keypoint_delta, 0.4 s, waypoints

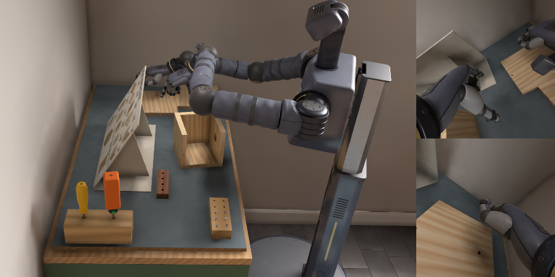R -185 1026 1897, -35 94 -3, -94 -35 -3, 0, tips 54 89 71, 21 93 126, 4 93 125, -13 94 121, -29 89 109. L -52 932 1696, -1 99 13, 99 0 10, 71, tips 15 12 123, 16 -104 124, 6 -43 74, -10 -40 67, -21 -39 60. Base. Camera 1093, 4 55 83, 100 -8 0

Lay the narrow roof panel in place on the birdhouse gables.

R483500580586507491583521487t500500500i500500500m500500500r500500500l500500500 L420601553502499503493498499t500500500i500499500m500500500r499501500l500501500 B500500500
